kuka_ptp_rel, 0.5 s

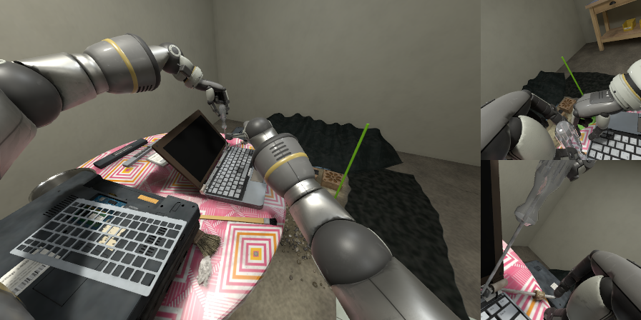R joints 114 -19 -44 47 8 -45 33, 916 237 67, 33 28 -90, 85 34 41, 7, tips 13 25 105, 13 53 106, 6 37 62, -8 34 55, -18 33 50. L joints -24 127 80 63 131 -61 -26, 868 303 183, -8 -31 -95, -84 54 -10, 7, tips 13 -25 104, 20 -51 106, 5 -38 52, -9 -36 47, -18 -35 43. Torso joints 5. Camera 412 35 386, 72 32 -61, 40 -91 0

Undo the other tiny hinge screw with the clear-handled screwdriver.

R: GRIP(7.0)
L: PTP_REL {A1 -3.49, A2 11.03, A3 3.86, A4 -21.84, A5 6.38, A6 -20.69, A7 -23.80}
L: GRIP(0.0)
L: SET_thumb({thumb_x 2.8, thumb_y 0.5, thumb_z 0.6})
L: SET_index({index_x 0.0, index_y 3.1, index_z -1.3})
